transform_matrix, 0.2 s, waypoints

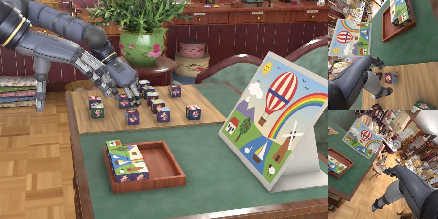R 443 -195 313, 20 6 -98, 93 32 21, 96, tips 15 -12 123, 21 106 124, 4 106 125, -13 107 122, -28 104 102. L 432 424 90, 12 32 -94, -79 61 11, 66, tips 15 -6 125, 24 -87 125, 7 -87 126, -10 -40 66, -21 -39 59. Camera 670 -951 578, -8 93 -35, 100 9 2
right matrix: -0.325 0.925 0.196 0.443 0.946 0.319 0.065 -0.195 -0.002 0.206 -0.979 0.313; gripper: 0.096; thumb: 0.015 -0.012 0.123; index: 0.021 0.106 0.124; middle: 0.004 0.106 0.125; ring: -0.013 0.107 0.122; little: -0.028 0.104 0.102
left matrix: -0.605 -0.787 0.121 0.432 -0.725 0.608 0.324 0.424 -0.328 0.109 -0.938 0.090; gripper: 0.066; thumb: 0.015 -0.006 0.125; index: 0.024 -0.087 0.125; middle: 0.007 -0.087 0.126; ring: -0.010 -0.040 0.066; little: -0.021 -0.039 0.059

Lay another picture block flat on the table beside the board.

right matrix: -0.325 0.925 0.196 0.444 0.946 0.319 0.064 -0.195 -0.003 0.206 -0.978 0.313
left matrix: -0.698 -0.672 0.247 0.421 -0.595 0.736 0.322 0.465 -0.398 0.078 -0.914 0.089; index: 0.024 -0.087 0.126
